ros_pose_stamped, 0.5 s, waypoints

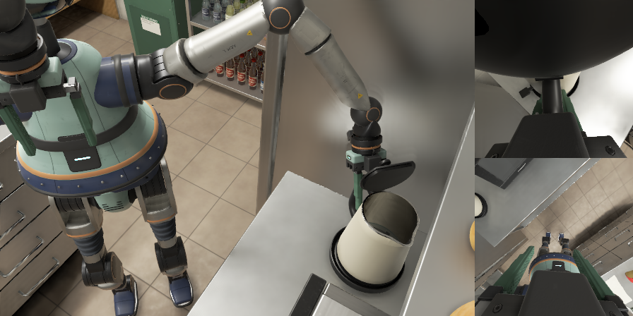R 345 45 1383, 0 0 -100, 0 -100 0, 80. L 358 637 1034, 50 -1 -87, -1 -100 1, 24. Camera 816 215 1829, -64 15 -75, 23 97 0
right_pose: {position: {x: 0.3448, y: 0.0449, z: 1.3826}, orientation: {x: -1.000, y: 0.000, z: 0.000, w: 0.001}}
right_gripper: {position: 0.0800}
left_pose: {position: {x: 0.3577, y: 0.6366, z: 1.0344}, orientation: {x: 0.966, y: -0.003, z: 0.258, w: 0.004}}
left_gripper: {position: 0.0238}

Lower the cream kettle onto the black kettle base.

right_pose: {position: {x: 0.3450, y: 0.0447, z: 1.3827}, orientation: {x: -1.000, y: 0.000, z: 0.000, w: 0.001}}
left_pose: {position: {x: 0.3551, y: 0.6357, z: 1.0383}, orientation: {x: 0.963, y: -0.002, z: 0.270, w: 0.010}}
left_gripper: {position: 0.0001}
